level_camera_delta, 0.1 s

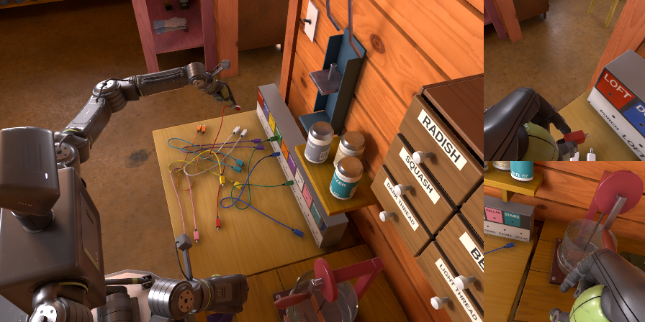R -20 871 331, -2 93 38, 100 0 5, 12, tips 15 28 124, 15 66 125, 7 44 74, -10 40 66, -22 40 59. L -21 1013 1077, 53 79 -30, -6 -31 -95, 1, tips 16 -36 124, 16 -59 125, 7 -45 62, -10 -43 56, -22 -42 51. Base. Camera 1125, 1 78 62, 100 -1 0

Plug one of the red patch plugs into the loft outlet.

R500500500500500500500t499500500i500500500m500500499r500500500l500500500 L520504513499482495499t504473488i506528487m500500500r500500500l500500500 B500500500
